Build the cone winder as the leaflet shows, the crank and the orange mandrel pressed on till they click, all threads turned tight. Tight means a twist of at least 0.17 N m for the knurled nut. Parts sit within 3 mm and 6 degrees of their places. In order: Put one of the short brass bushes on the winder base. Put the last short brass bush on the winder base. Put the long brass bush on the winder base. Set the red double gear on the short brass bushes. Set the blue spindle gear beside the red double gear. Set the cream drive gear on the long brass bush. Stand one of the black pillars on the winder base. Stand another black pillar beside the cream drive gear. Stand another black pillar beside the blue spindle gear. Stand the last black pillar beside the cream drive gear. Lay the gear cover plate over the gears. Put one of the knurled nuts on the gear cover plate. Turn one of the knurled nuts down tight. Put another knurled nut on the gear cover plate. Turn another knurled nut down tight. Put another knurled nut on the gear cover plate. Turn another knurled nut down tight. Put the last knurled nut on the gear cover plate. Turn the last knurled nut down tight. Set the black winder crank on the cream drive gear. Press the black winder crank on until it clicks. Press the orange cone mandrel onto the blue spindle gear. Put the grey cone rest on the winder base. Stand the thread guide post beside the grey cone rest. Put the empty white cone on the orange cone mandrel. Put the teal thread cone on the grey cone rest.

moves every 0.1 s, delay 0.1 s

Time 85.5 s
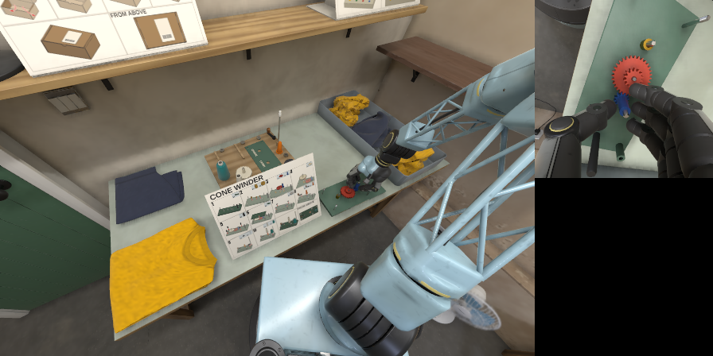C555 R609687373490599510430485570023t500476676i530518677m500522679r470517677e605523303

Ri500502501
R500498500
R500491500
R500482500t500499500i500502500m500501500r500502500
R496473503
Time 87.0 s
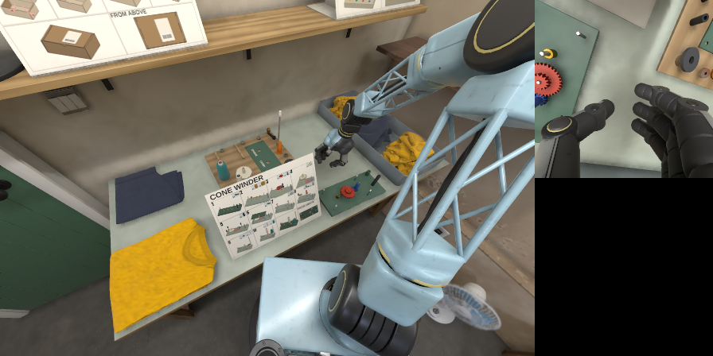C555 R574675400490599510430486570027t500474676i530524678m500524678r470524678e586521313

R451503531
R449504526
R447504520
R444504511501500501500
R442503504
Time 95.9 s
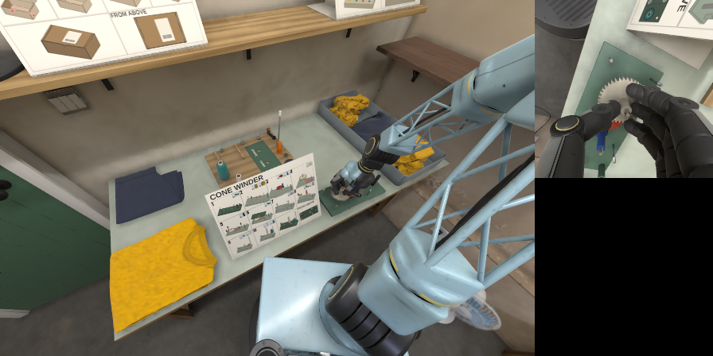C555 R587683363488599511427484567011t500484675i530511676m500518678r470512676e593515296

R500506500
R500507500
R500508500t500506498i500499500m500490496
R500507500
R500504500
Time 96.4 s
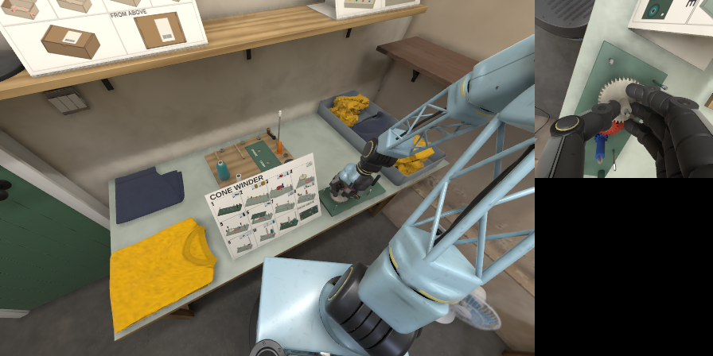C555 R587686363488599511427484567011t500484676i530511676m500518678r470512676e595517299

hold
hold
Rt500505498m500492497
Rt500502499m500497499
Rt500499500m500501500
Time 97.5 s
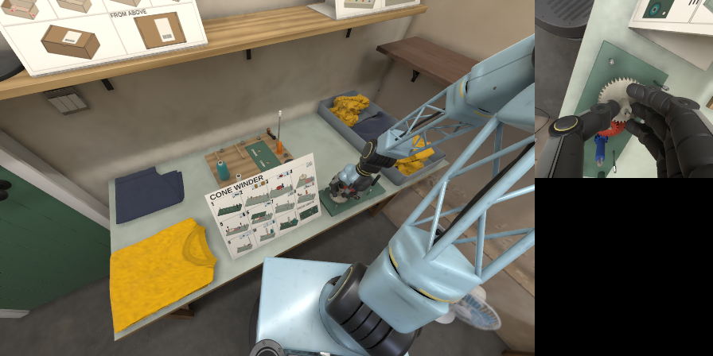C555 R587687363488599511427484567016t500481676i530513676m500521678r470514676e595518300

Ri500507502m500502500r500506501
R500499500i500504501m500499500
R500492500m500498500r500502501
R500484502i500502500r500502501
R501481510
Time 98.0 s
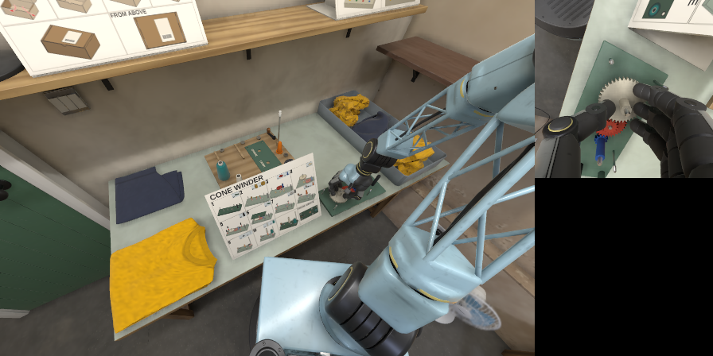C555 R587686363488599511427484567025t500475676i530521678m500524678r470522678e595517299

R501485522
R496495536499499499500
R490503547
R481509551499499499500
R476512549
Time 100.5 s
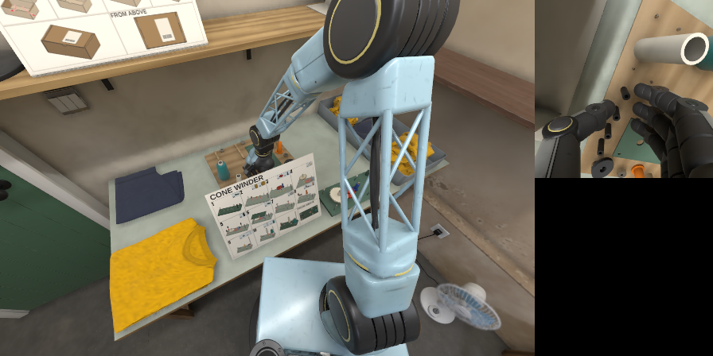C555 R495686384490599509426486565025t500475676i530523678m500523678r470523678e541524322

hold
hold
hold
R500504499
R500509499
R500513499
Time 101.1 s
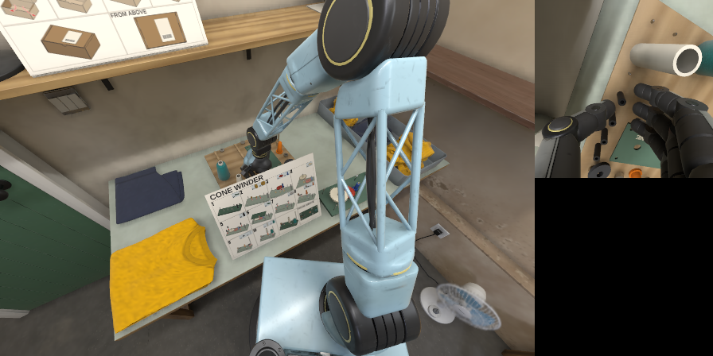C555 R493687384490599509426486565025t500475676i530523678m500523678r470523678e539525323

R500512500
R500509500
R500505500
hold
hold
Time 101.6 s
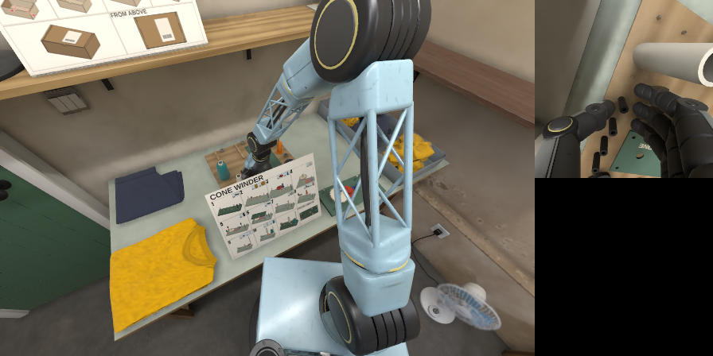C555 R493693384490599509426486565025t500475676i530523678m500523678r470523678e538528326

Rt500502500i500499500m500498500r500498500
Rt500505500i500496500m500495500r500495500
Rm500494500r500495500
Rt500505500i500496500m500494500r500495500
Rt500505500i500496500m500495500r500495500
Ri500496500
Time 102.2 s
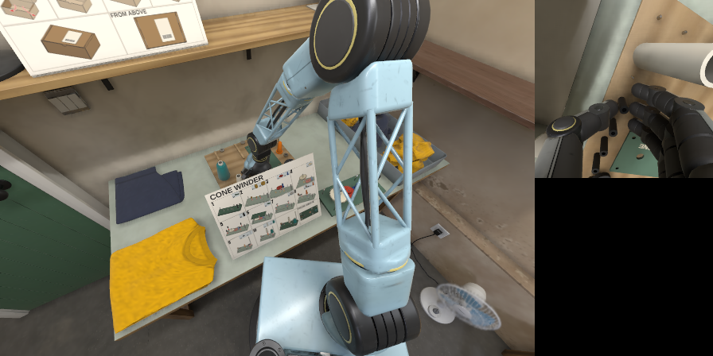C555 R493693384490599509426486565013t500480676i530519678m500517678r470517678e538528326

Rt500501500i500499500m500499500r500499500
Rt500502499m500498499r500499499
Rt500505498i500500499m500496498r500498499
hold
Rt500505498i500498499m500495498r500498499
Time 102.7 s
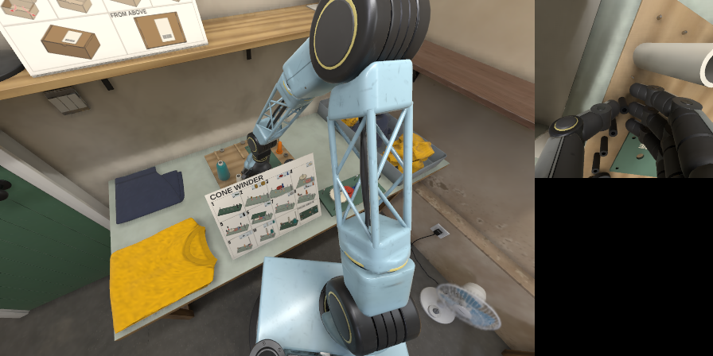C555 R493693384490599509426486565010t500483676i530516677m500516678r470514678e538528326

R500497500m500495499
R501493500
R502485501
R506478503
R516476510
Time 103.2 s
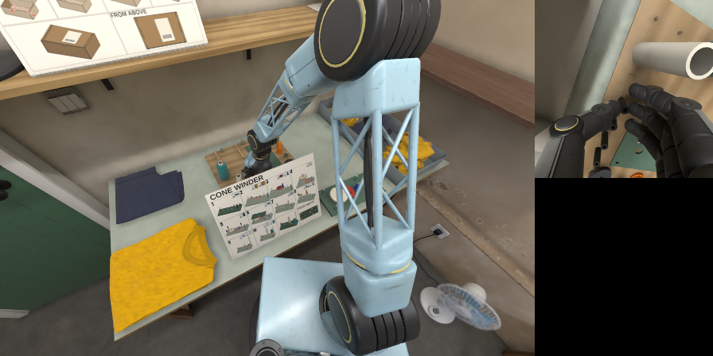C555 R494688384490599509426486565009t500484675i530515677m500516679r470513677e539526324

R529479517
R539485524
R544490526
R546494528
R547497528
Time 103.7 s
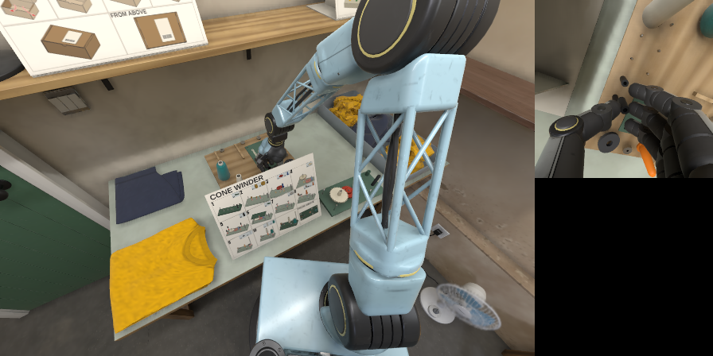C555 R511680394490599509426486565009t500484675i530515677m500516679r470513677e551523322

R547497528
R547497527
R548497526
R549497524
R550497519
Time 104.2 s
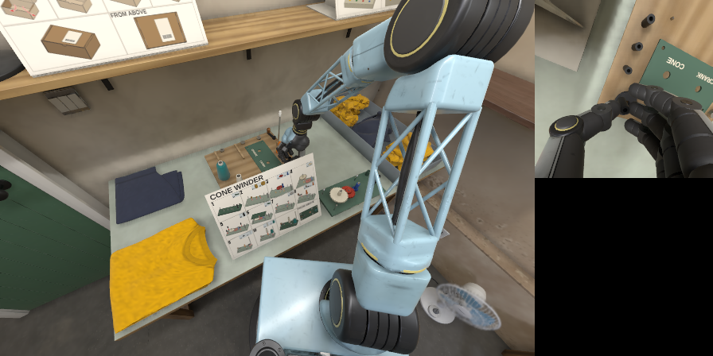C555 R536678408489599509425486565009t500484675i530515677m500516679r470513677e566526326

R552496513
R553496505
R554497498
R552497490
R551497484
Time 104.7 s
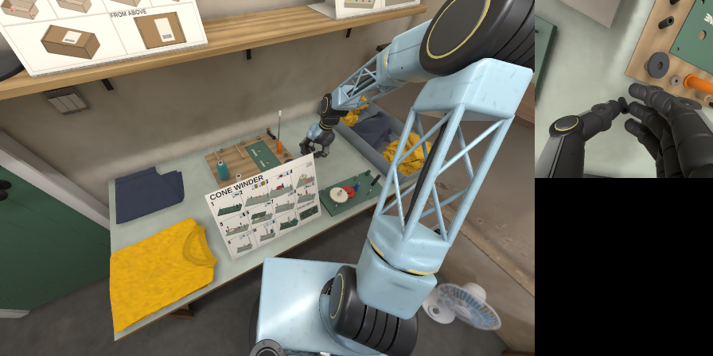C555 R563677412489599509426486565009t500484675i530515677m500516679r470513677e580527325

R550496479
R550496477
R549497476t500503499m500494497
R548497476500500500500
R548498476
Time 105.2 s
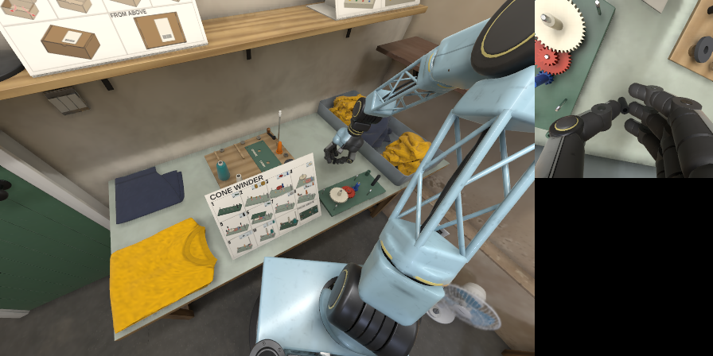C555 R589675400489599509426486565009t500484675i530515677m500516678r470513677e592524314

R548498476
R542499479
R534500483
R525502489
R517504492
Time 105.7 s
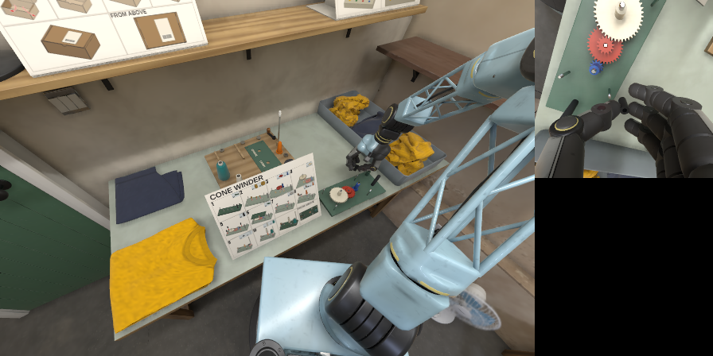C555 R610675389489599509426486565009t500483675i530515677m500516678r470513677e601522305

R509505496
R503505498
hold
hold
hold
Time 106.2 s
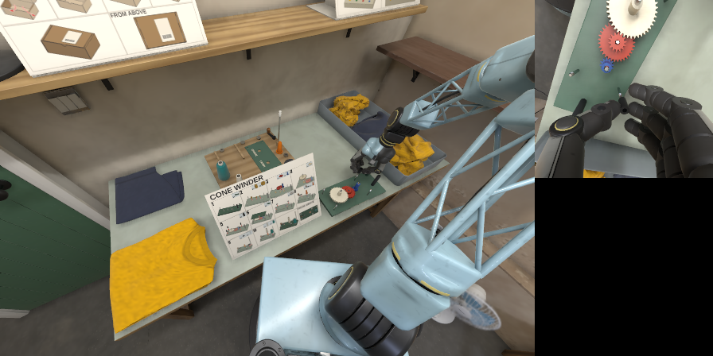C555 R613677388489599509426486565009t500483675i530515677m500516678r470513677e604523305

R500503500500500499500
R499506499499500498500
R499507499
R500506499
R500505499
R500505500
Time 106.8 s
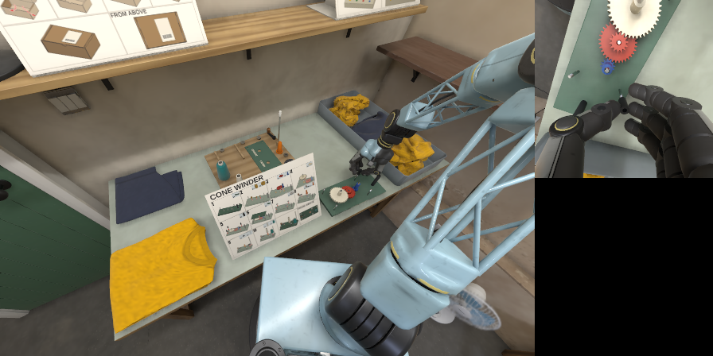C555 R613679387491599508425488565009t500483675i530515677m500516678r470513677e603524307

R499505501
R500507500
R500510500
R500514499
R500516500
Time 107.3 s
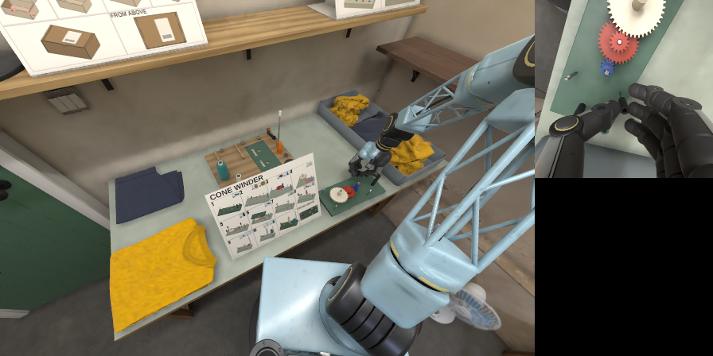C555 R613683388491599508425488565009t500483675i530515677m500516678r470513677e604526309

R500517500
R500514500
R500511499
R500507500
R500504500
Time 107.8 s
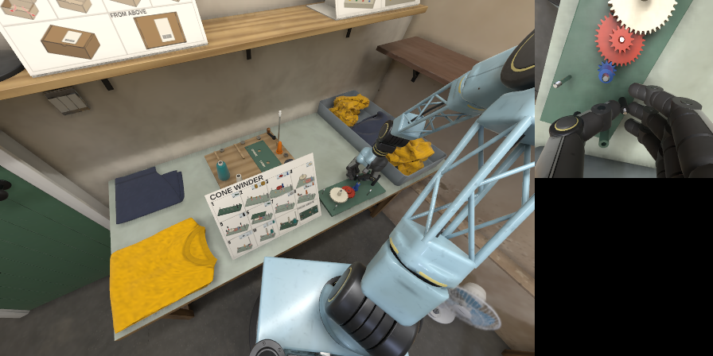C555 R613690387491599508425488565009t500483675i530515677m500516678r470513677e607530313

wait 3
Rt500502499m500497499
Rt500499500m500499500
Ri500501500m500501500r500501500
Rt500499500
Rt500499500i500502500m500501500r500502500
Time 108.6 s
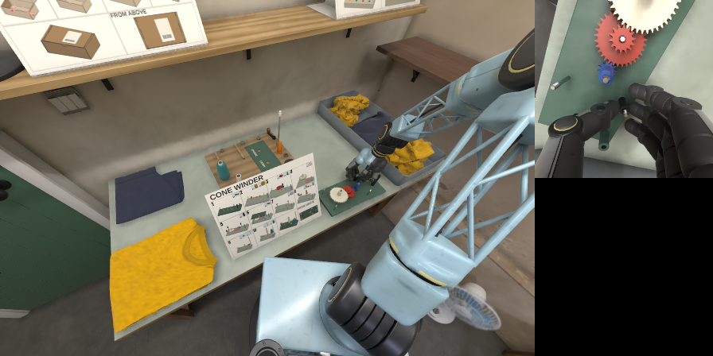C555 R613691387491599508425488565011t500482675i530515677m500517678r470513677e607530314

Rt500499500i500502500m500501500r500502500
Rt500497500i500503500m500503500r500503500
Ri500501500r500503500
Rt500497500i500501501r500504501
Ri500502501r500504501
R500496500t500498500
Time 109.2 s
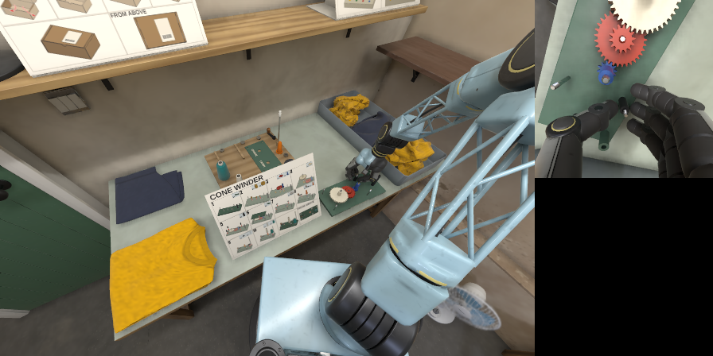C555 R613691387491599508425488565017t500479676i530518677m500520678r470517677e607530314

R500488500
R497478500t500497500i500504500m500503500r500504500
R494470502
R482472507
R467480513500500501500
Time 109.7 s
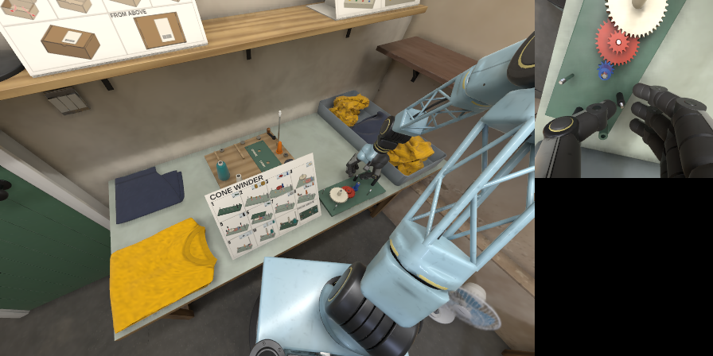C555 R612683388491599509425488565022t500476676i530522678m500522678r470522678e604526310

R454490517
R450497519
R449501519
R449503519
R449504518
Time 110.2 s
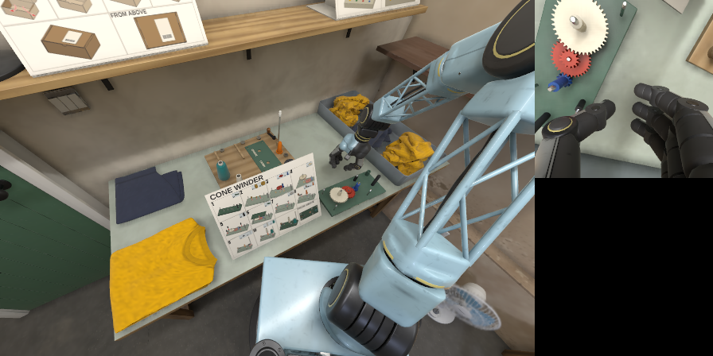C555 R590678396491599509425487565024t500475676i530523678m500523678r470523678e593524313

R448504517
R448504513
R447504508
R446504503
R446504499
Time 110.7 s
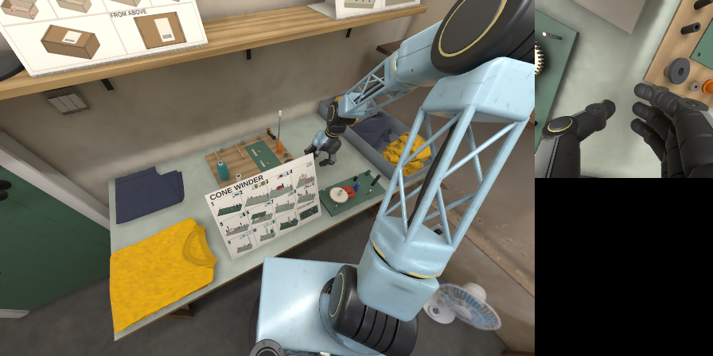C555 R563680404491599508425487565024t500475676i530523678m500523678r470523678e580526322

R447504494
R448504489
R448503485
R448503483
R449504482
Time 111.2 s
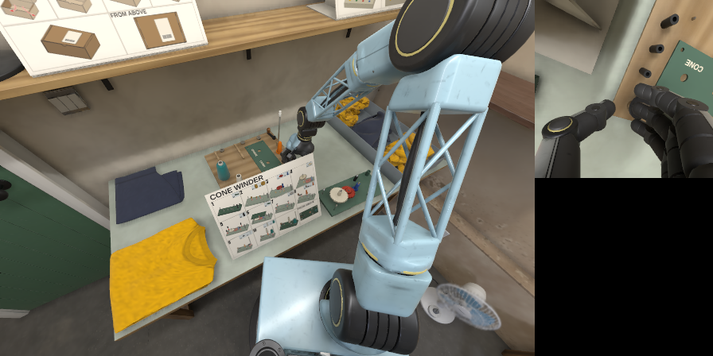C555 R536682401491599509425487565024t500475676i530523678m500523678r470523678e565525324

R449504482
R453504483500500501500
R460504485
R469505489
R476505492
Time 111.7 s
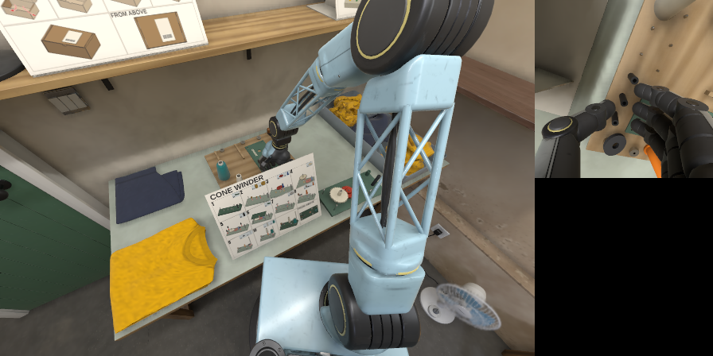C555 R511685392490599509426487566024t500475676i530523678m500523678r470523678e551524324

R484504494
R491504497
R497503499
hold
hold
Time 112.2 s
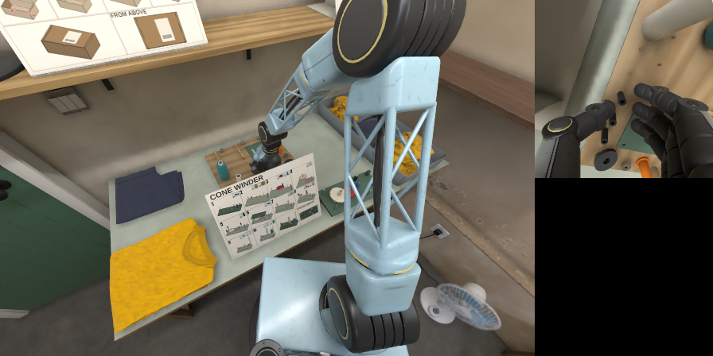C555 R503687390490599509426487565024t500475676i530523678m500523678r470523678e546526325

hold
R500505500
R500509499501500500500
R500513499
R500512499
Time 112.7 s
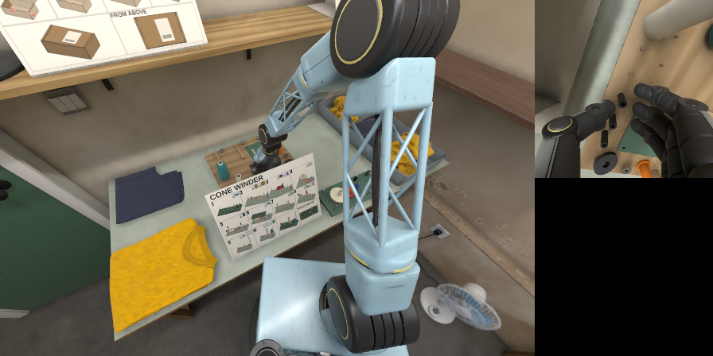C555 R503689389490599509426486565024t500475676i530523678m500523678r470523678e545526326

R500509500500500501500
R500505500
hold
hold
Rt500501501i500499501m500498500r500499501
Rt500504501i500496501m500495500r500496501
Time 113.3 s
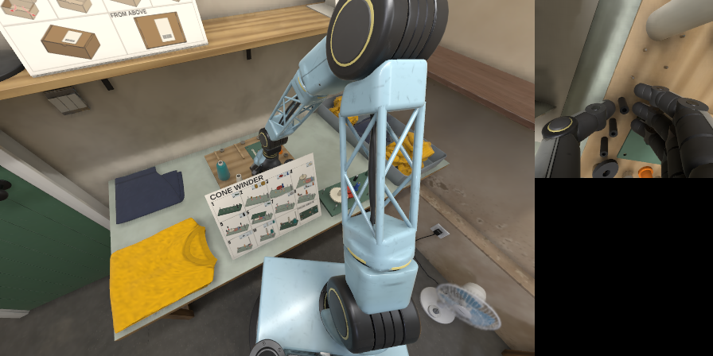C555 R503693389489599510426485565024t500475676i530523678m500523678r470523678e545528328

Rt500505500i500496500m500495500r500496500
Rt500506500i500494500m500495500r500494500
Rt500506500i500494500m500495500r500494500
Rt500502500i500498500m500499500r500499500
Rt500504498i500498499m500497499r500498499
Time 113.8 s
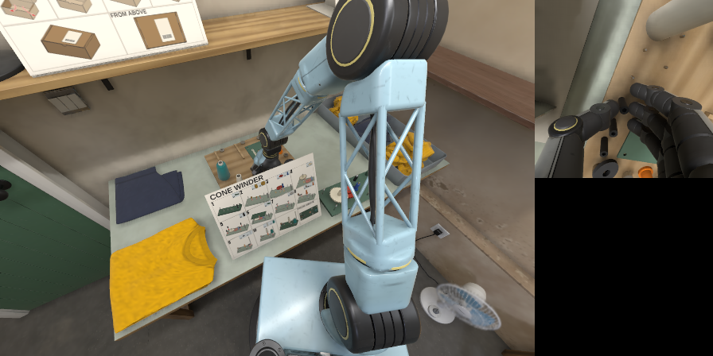C555 R503693389489599510426485565012t500482676i530516678m500516678r470516678e545528328

Rt500506498i500498499m500496499r500497499
R500499500t500506498r500497499
R500496500
R500493500i500498500m500494498
R501489501r500499500
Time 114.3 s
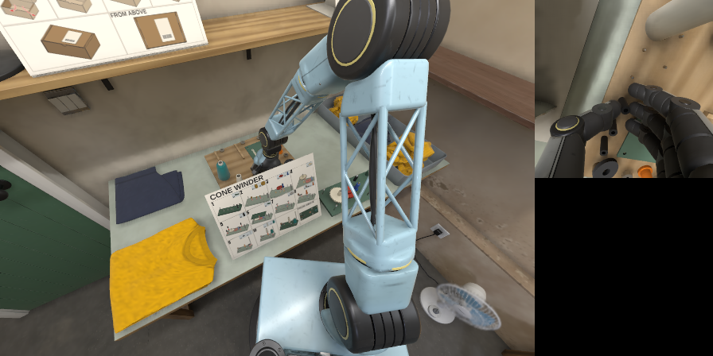C555 R503692389489599510426485565009t500484675i530514677m500517679r470514677e545528328

R503486502m500493498
R509482504500501500500
R516480506500502500500
R525476509500504500500
R531473512500505500500
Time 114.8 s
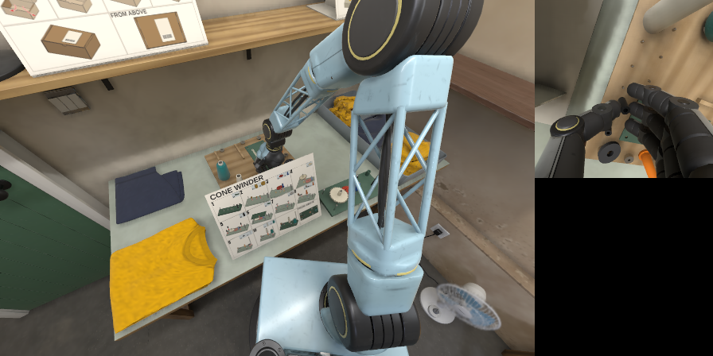C555 R508683391489599510427485567009t500484675i530513678m500516679r470513677e548524323

R537470514500506500500m500494498
R541470515499507500500t500503499
R544470515499507500500
R545471513500507499500
R546473508500508499500
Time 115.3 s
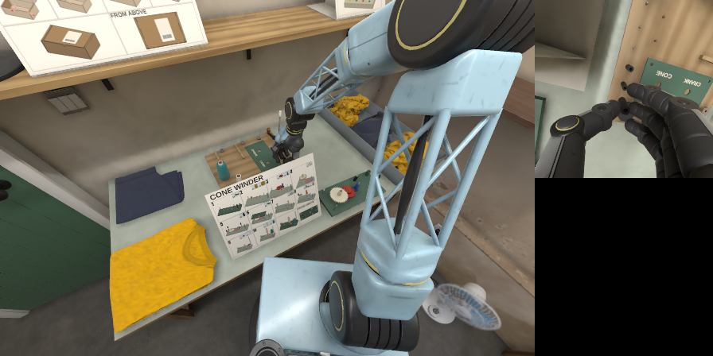C555 R528668398490599511435485575009t500484676i530513677m500516679r470513677e559518314

R546476501499509500500
R546482494499509500500
R543488487500509500500t500502499
R541495476500510499500
R540501469500510499500
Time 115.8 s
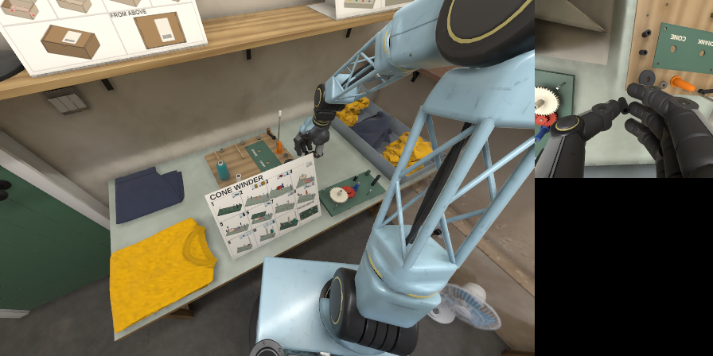C555 R551658396492599512448485584009t500484676i530513678m500516679r470513677e566513303

R538508463500510499500
R533514460499510500500t500504499
R524519461499509500500
R518523464500508500500
R511524472500506499500
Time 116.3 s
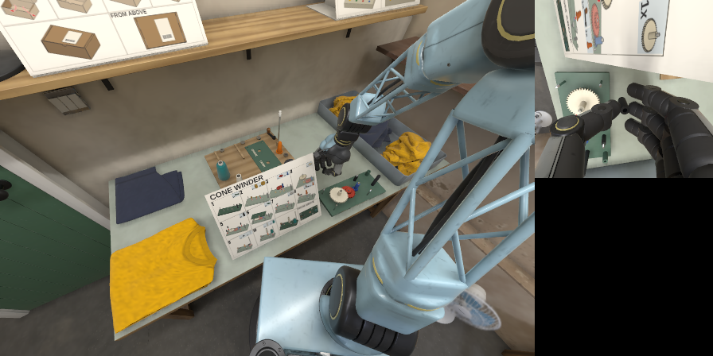C555 R568665376494599513463486592009t500483676i530513677m500516679r470513677e568509292

R506523480
R502520489499502500500t500503499m500495498
R501517494i500501500
R501512497
R500508499r500501500
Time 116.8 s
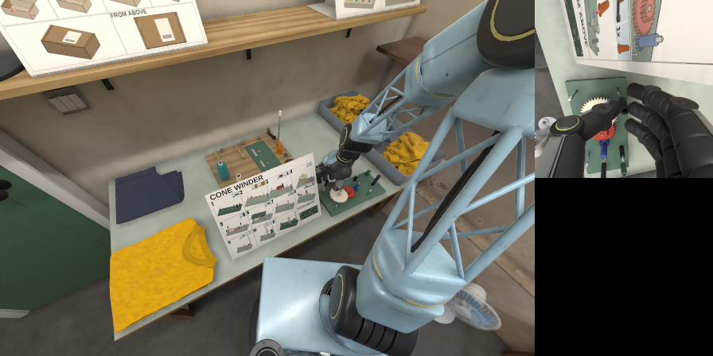C555 R570675369495599513468486594009t500483676i530513678m500516678r470513677e570510295

hold
hold
R500500500r500499500
Rt500504499i500499500m500494498
hold
R500503499
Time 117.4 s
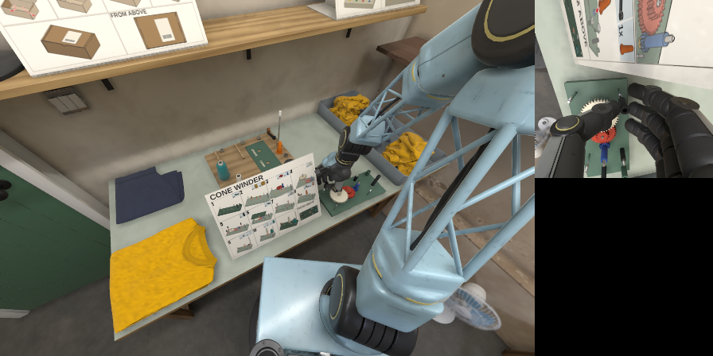C555 R570677368495599513468486594009t500483676i530513678m500516678r470513677e571511297

R500506499500500499500t500503499m500495498
R500507499i500501500r500501500
R500505500t500502499m500496498
R500504500m500496499
R500504500
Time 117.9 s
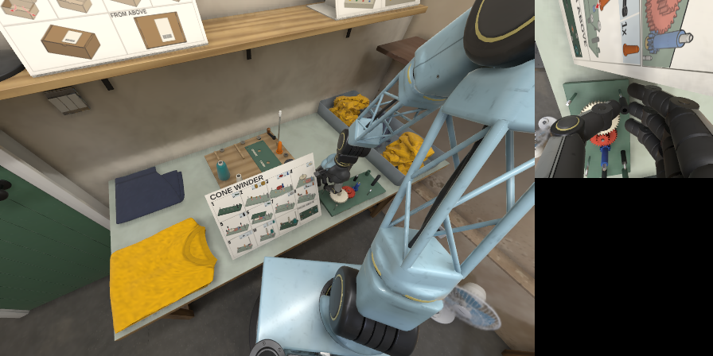C555 R570679368496599513468486594009t500483676i530514678m500516678r470513677e570512300

R500506500t500503499
R500507500t500504499i500499500m500495498
R500511500
R500514499
R500516499501500500500t500503499
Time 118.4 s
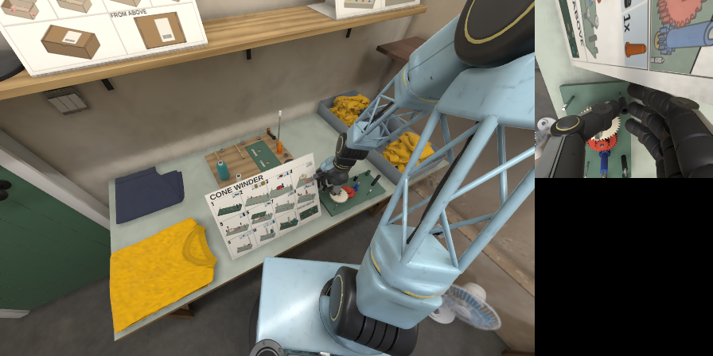C555 R570684368496599513468486594009t500483676i530513678m500516678r470513677e571513303

R500517500i500501500m500496499
R500514500t500502499
R500511500
R500507500
R500504500
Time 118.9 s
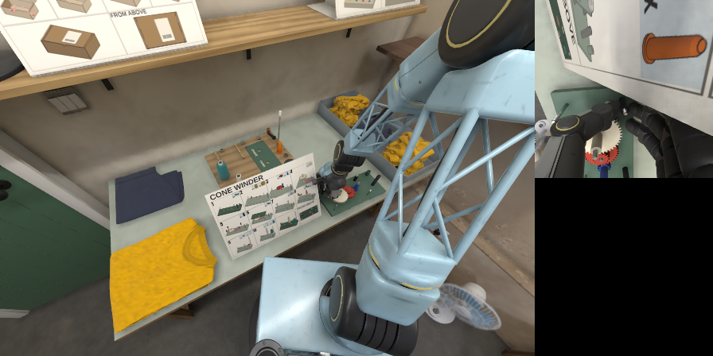C555 R570691368496599514468486594010t500483676i530514678m500516679r470513677e573517310

R500502500m500495498
Rt500503499
hold
Rt500504499i500499500
Rt500503499m500496499
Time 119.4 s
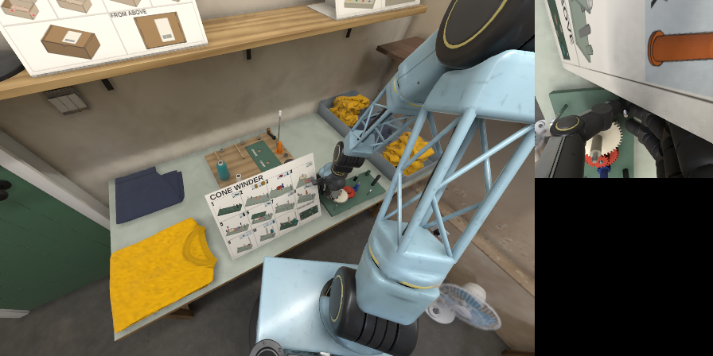C555 R570692368496599514468486594009t500483676i530514678m500516678r470513677e573518311

Rt500501500i500499500m500499500
Rt500499500i500501500m500501500
Ri500502500r500501500
Rt500498500r500502500
Rt500498500i500502500m500501500
Rt500496500i500504500m500503500r500504500
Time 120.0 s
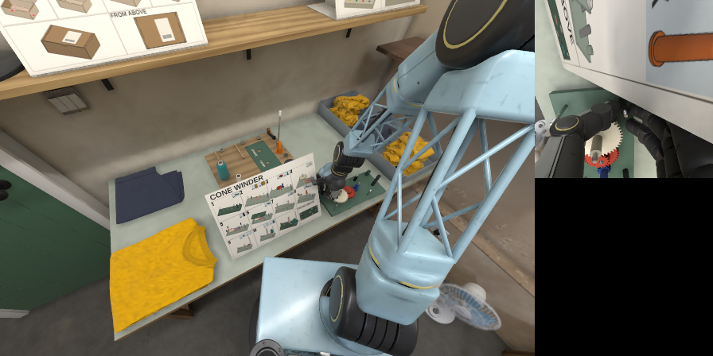C555 R570692368496599514468486594012t500482676i530515678m500517679r470514677e573518311

Rt500496500i500504500m500504500r500504500
Rt500496499i500504500r500504500
Rt500498500m500501500
R500498500r500502501
R500491500
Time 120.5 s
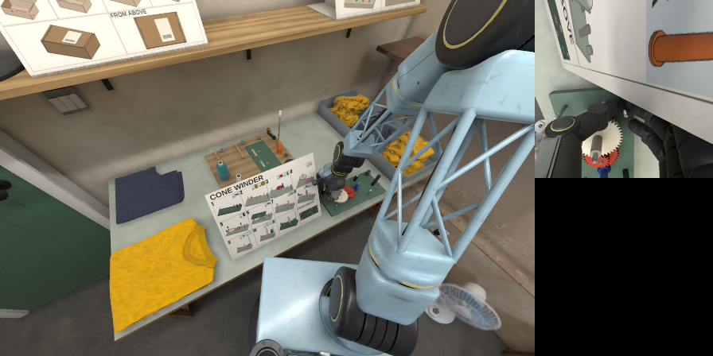C555 R570692368496599514468486594020t500478676i530519678m500521679r470519677e573518311

R500483500t500498500i500502501m500501500r500503501
R500477501t500497500i500503501m500502500r500503500
R500475503
R499471509499497500500i500502500
R497467515499495500500
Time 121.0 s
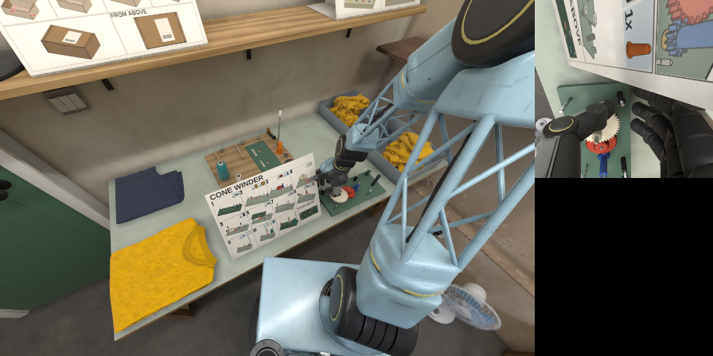C555 R570683369496599514468485594024t500475676i530522678m500522679r470522678e571513303

R494463524500492500500
R490461529500490501500
R485464532500489501500
R479470533500489500500
R470479533500489500500
